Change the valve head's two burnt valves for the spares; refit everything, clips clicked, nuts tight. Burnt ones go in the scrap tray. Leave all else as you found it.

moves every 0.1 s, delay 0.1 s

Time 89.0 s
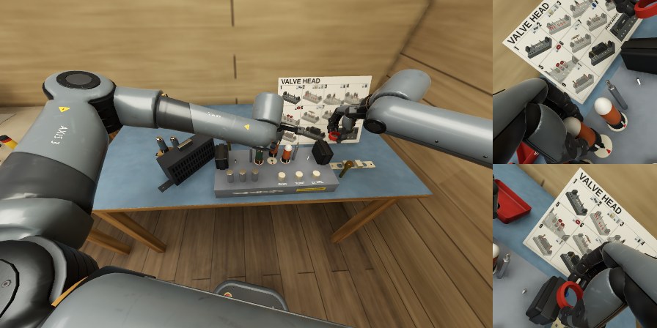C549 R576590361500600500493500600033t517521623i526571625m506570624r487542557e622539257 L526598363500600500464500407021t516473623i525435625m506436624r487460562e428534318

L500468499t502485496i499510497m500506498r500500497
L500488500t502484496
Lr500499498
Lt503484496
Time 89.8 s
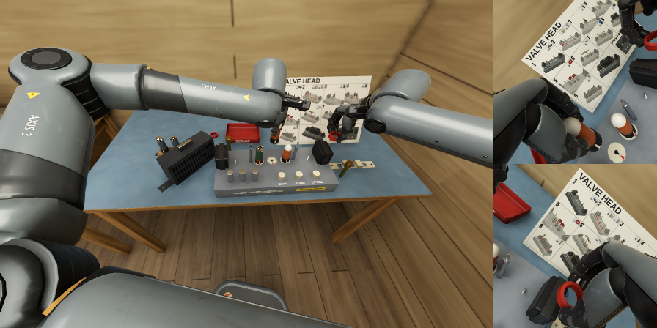C549 R575590361500600500493500600033t517521623i526571625m506570624r487542557e622539257 L523588368498600502457501410021t517473624i525436625m506436624r487458557e425531317

L473512537506516505500
L474512536506516505500e490504497
L475512535507516505500e493503498
L475512535507516505500
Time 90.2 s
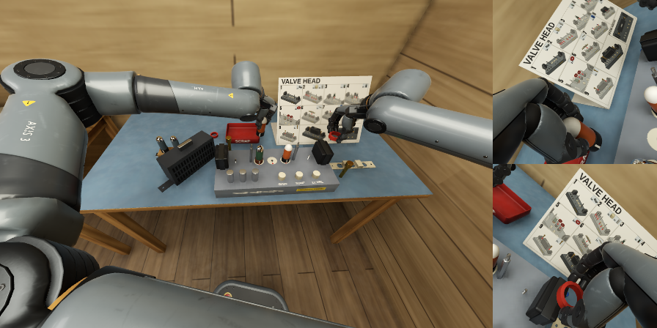C549 R576590361500600500493500600033t517521623i526571625m506570624r487542557e622539257 L512594383492599512437504423021t517473624i525436625m506436624r486458557e421533315

L474512536506515505500
L474512537506515505500
L474513536507516506500
L474512535507516506500
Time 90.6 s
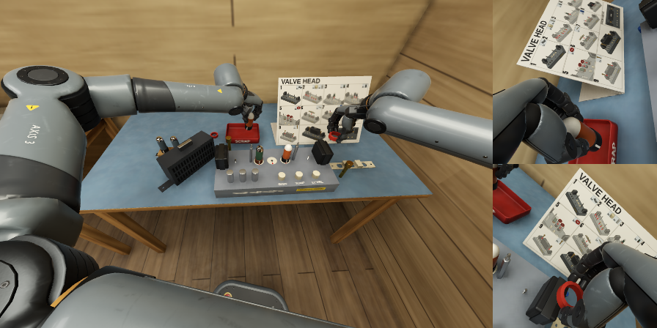C549 R576590361500600500493500600033t517521623i526571625m506570624r487542557e622539257 L501599399488597523420505440021t517473624i525436625m506436624r486458557e421537316

L475511535506516505500
L474512536506516505500
L475513536507516506500
L478518530506513505500
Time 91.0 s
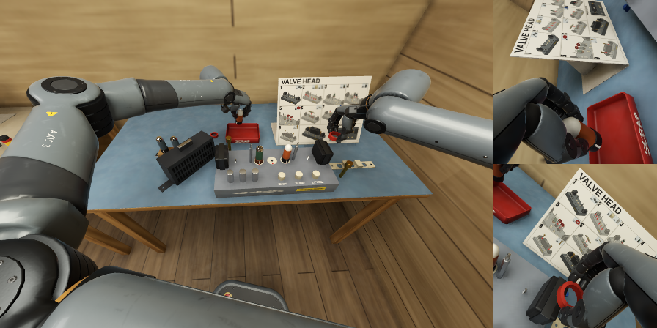C549 R576590361500600500493500600033t517521623i526571625m506570624r487542557e622539257 L489605415488593534408503461021t517473624i525436625m506436624r486458557e425543319

L483520522504510504500
L491514512503506502500
hold
L500499500
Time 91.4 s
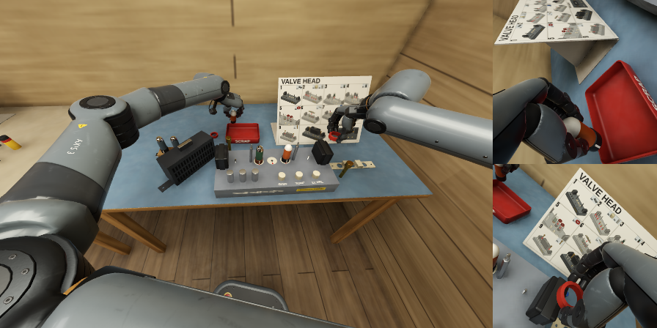C549 R576590361500600500493500600033t517521623i526571625m506570624r487542557e622539257 L484611423489591541404501473021t517473624i525436625m506436624r486458557e430550320

L500499499500500501500
hold
L500500500
L500501500t502485496m500505498r500499500
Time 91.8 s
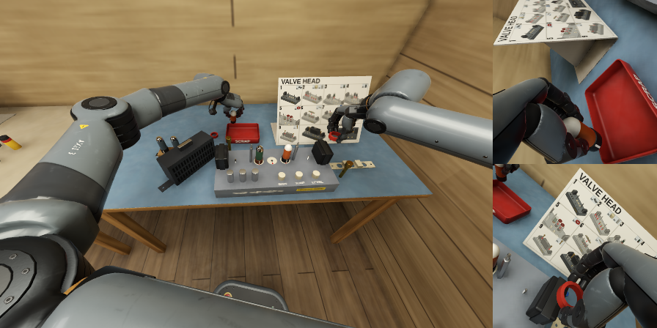C549 R576590361500600500493500600033t517521623i526571625m506570624r487542557e622539257 L484611423488591541404500473021t517473624i525436625m506436624r486458557e430550320

L500509500500501500500t502487497i499508498m500504499
L501518500t502488497
Rt501518496m500491498r500501499 L501526500t501489498i499507498m500503499
L501527500t501490498e507511501
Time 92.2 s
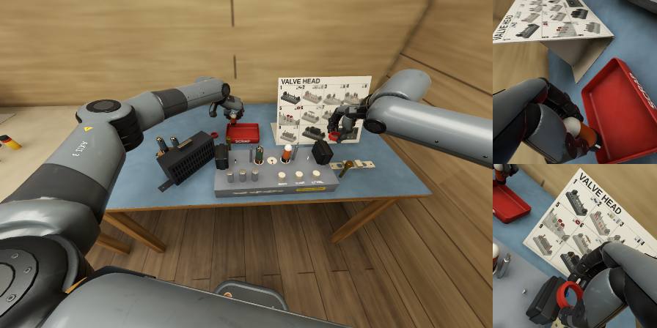C549 R576590361500600500493500600033t517521623i526571625m506570624r487542557e622539257 L484615423489591541404500474021t517474624i525435625m506436624r486457557e431552320

L500521500t501491498
L500510499m500502499
L501507494
L502508489i500506498
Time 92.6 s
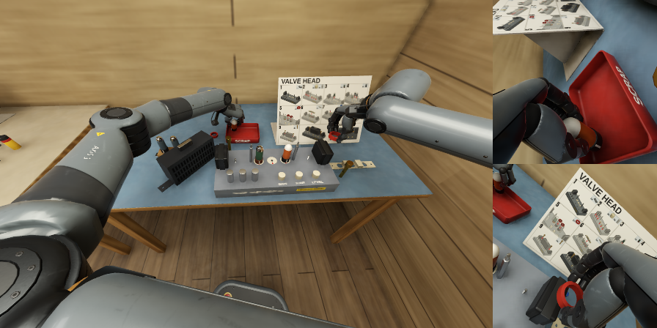C549 R575590361500600500493500600033t516521623i526571625m506570625r486543556e622539257 L484624423489591541403500474022t516474624i525435625m506436624r486457557e433556320

L503510488
L503511489t502491498
L503511489
L502511490t501494499i500505499m500502500
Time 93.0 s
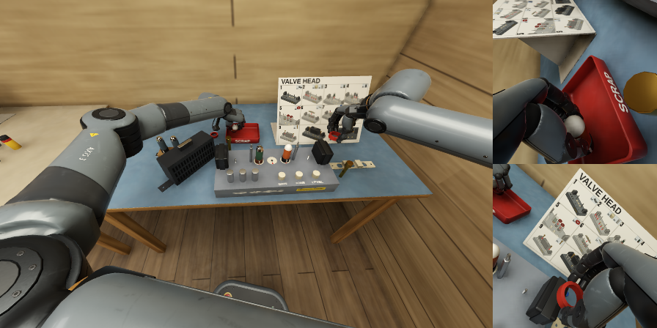C549 R576590361500600500493500600033t516521623i526571625m506570625r486543556e622539257 L486628418489591541404500474022t517474624i525436625m506435624r486457557e428555319

L502512492t500498500i500501500m500501500
L502512493t499500500i500499500m500500499
L501509496t499501500i500499500m500499500
Lt500501500i500498500m500498500
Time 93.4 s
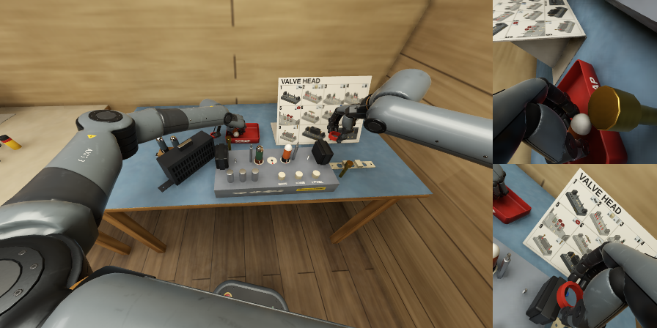C549 R576590361500600500493500600033t516521623i526571625m506570625r486543556e622539257 L486633415489591541404500474025t517476624i525434625m506434624r486457557e427557319

Lt500501499i500498499m500498500
L500498500t500505499i501493499m500494500r500501501
L500493500t500504500r500501505
L500486500t500502500i500496500r500501505e497490500
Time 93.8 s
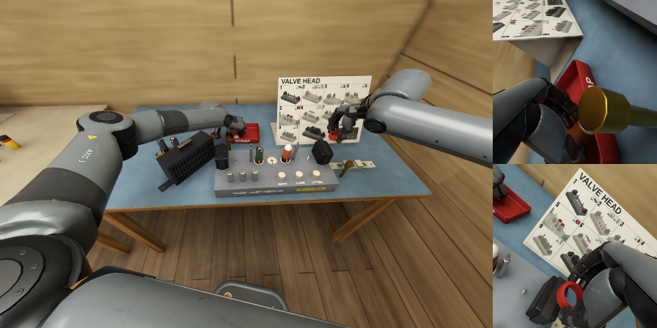C549 R576590361500600500493500600033t516521623i526571625m506570625r486543556e622539257 L486633415489591541404500474030t516478623i526431624m506431624r486457557e427557319

L500475500m500498500r500501505e495485500
L498467499t500501500i500498500m500497500r500501505e491481498
L486465494498497499500r500501504e481479494
L471467489496494497500r500501503e471476488
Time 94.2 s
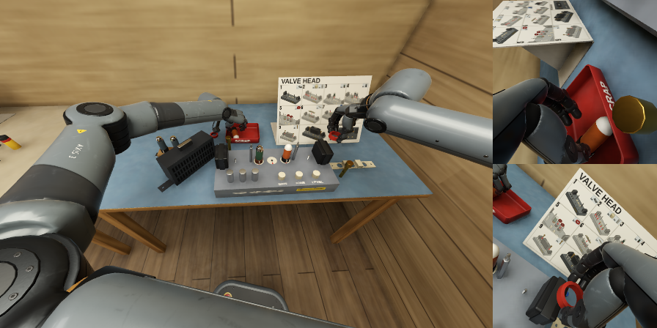C549 R575590361500600500493500600033t516521623i526571625m506570625r486543556e622539257 L485622414489591541404500473038t516481623i526426624m506426624r487459565e422548317

L459472486495491496500e465478483
L452480484494490496500e464485480
L450485483494491496500e465486476
L450488482494491496500
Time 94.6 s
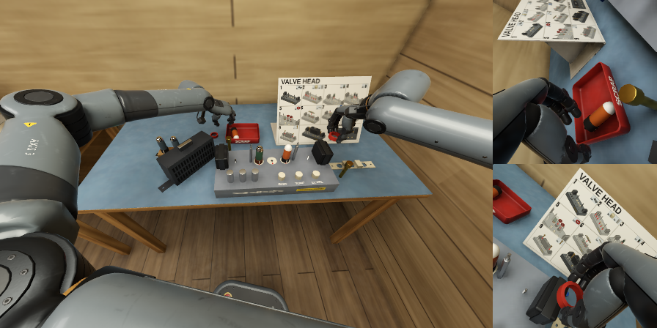C549 R576590361500600500493500600033t516521623i526571625m506570625r486543556e622539257 L468611408489594533408503461040t516481624i526425624m506425624r487460567e407541309

L449490482493489496500
L448492482492486495500
L448494483491486494500
L448495483491487495500
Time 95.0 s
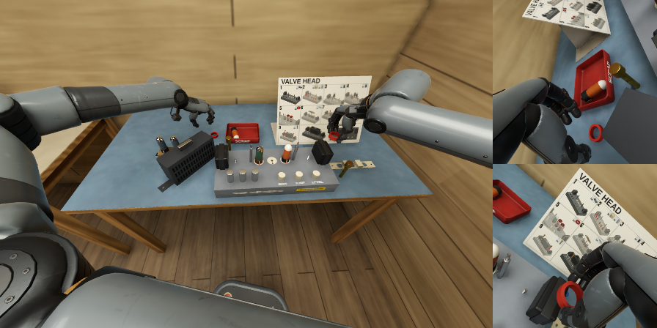C549 R576590361500600500493500600033t516521623i526571625m506570625r486543556e622539257 L449607401490597523415504447040t516481624i526425624m506425624r487460567e397538301

L448495483492488495500
L448496482493488495500
L447496482493488496500e487491478
L449497482493488496500
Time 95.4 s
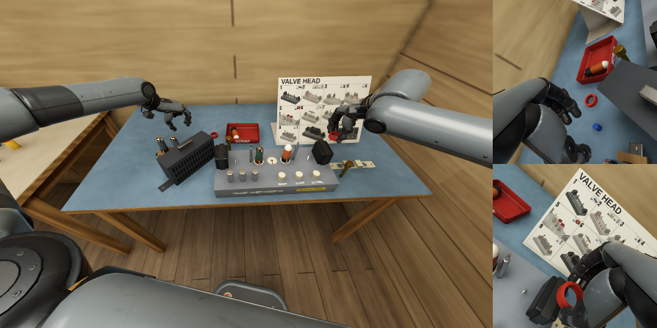C549 R576590361500600500493500600033t516521623i526571625m506570625r486543556e622539257 L427605393495599511427503432040t516481624i526425624m506425624r487460567e389536290

L455503485494489496500
L463510487495492497500
L478508493497496498500
L492503498498498499500
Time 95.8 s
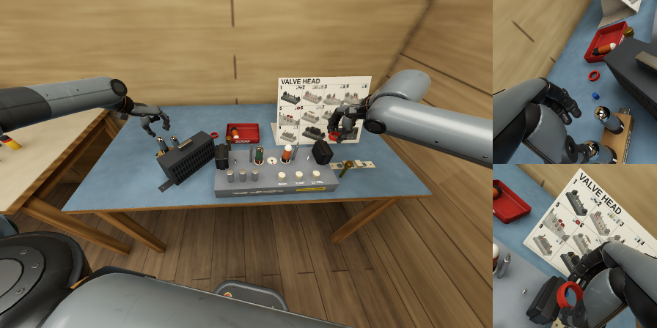C549 R576590361500600500493500600033t516521623i526571625m506570625r486543556e622539257 L408607386499600502438501421040t516481624i526425624m506425624r487460567e385534283

hold
hold
hold
hold
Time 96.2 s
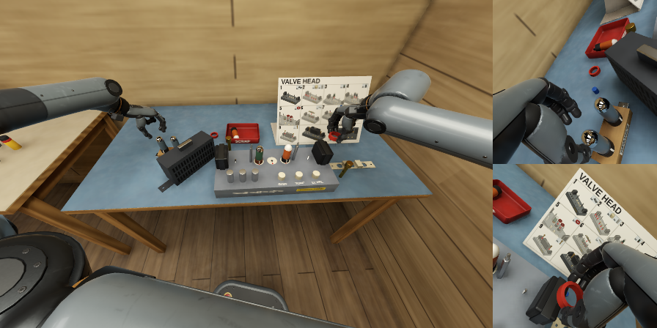C549 R575590361500600500493500600033t516521623i526571625m506570625r486543556e622539257 L405607385500600500440500420040t516481624i526425624m506425624r487460567e385534283

Rt503518496 L500510499
L500520499
L500524498
L500522499t501497500i500502500m500502500
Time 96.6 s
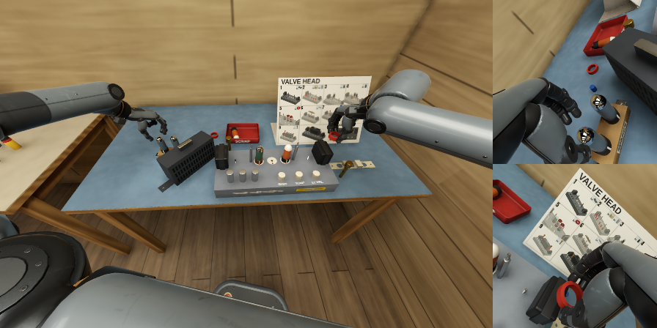C549 R576590361500600500493500600033t517521623i526571625m506570625r486543556e622539257 L406612385500600500440500420040t516481624i526425624m506425624r487460567e385535284

L500517499t501494500i500504500m500505500
L500512499
L500507500t500496500i500504500m500505500
L500505500t500496500i500504500m500505500
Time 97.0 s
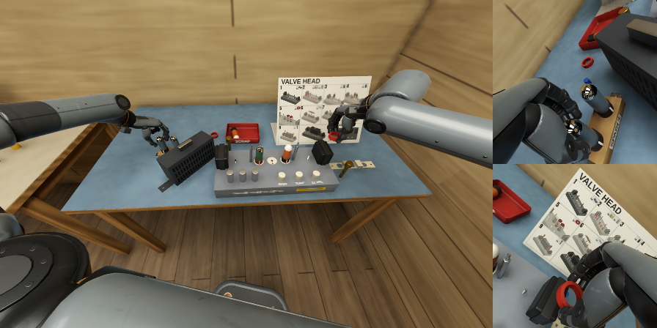C549 R576590361500600500493500600033t517521623i526571625m506570625r486543556e622539257 L406620384500600500440500420030t517476624i526429624m506430624r487460567e386538285

Lt500496500m500505500
Lt500496500i500503500m500505500
Lt500501500i500503500m500499500
Rt500518496m500491497 Li500504501m500499500
